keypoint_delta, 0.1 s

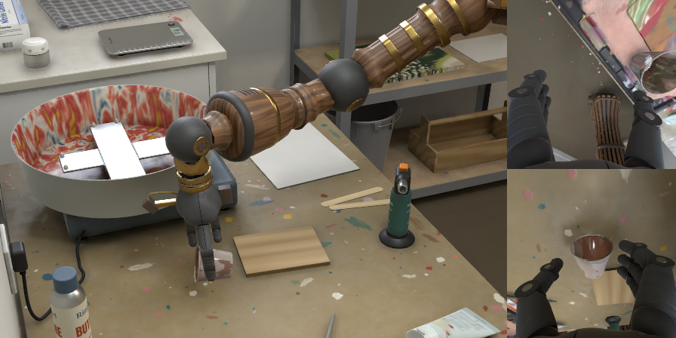R -90 867 1171, 9 100 1, -14 0 99, 86, tips 0 -55 145, 23 49 147, 0 49 147, -23 49 147. L 621 749 659, 0 100 0, -91 0 42, 126, tips 0 76 145, 23 -74 147, 0 -74 147, -23 -74 147. Camera 924, 0 51 86, 100 1 0

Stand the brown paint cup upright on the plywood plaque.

R503518502498501503499501494t500504500i500499500m500499500r500499500 L500499501500500500500501499
